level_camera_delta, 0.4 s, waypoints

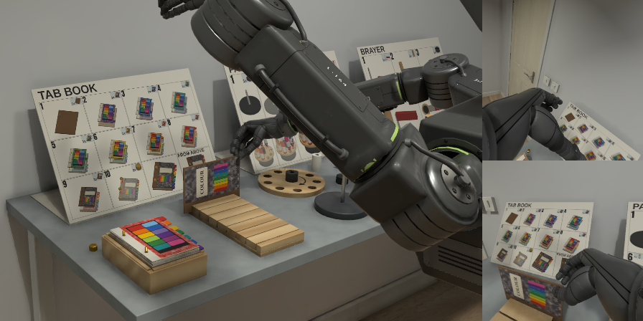R 17 521 1455, -57 75 -34, -63 -12 77, 11, tips 13 28 104, 18 51 105, 4 51 105, -10 51 102, -23 53 91. L -81 153 1220, -15 53 83, 98 0 18, 81, tips 13 10 103, 18 -89 104, 3 -90 105, -11 -90 102, -24 -88 86. Base. Camera 643, 2 35 94, 100 -4 0

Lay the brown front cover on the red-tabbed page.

R488514493500500500489t500506500i500494500m500492500r500494500l500494500 L500500500500500500500
